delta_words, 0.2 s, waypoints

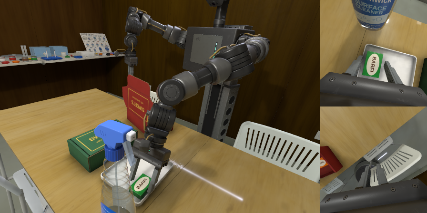R -171 276 1054, 0 100 0, -46 0 89, 18. L -28 423 361, -23 90 -37, -84 0 54, 62. Base. Camera 457, 3 42 91, 100 -7 0

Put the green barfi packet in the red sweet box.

R right 0 L left 1 away 1 tipaway 0
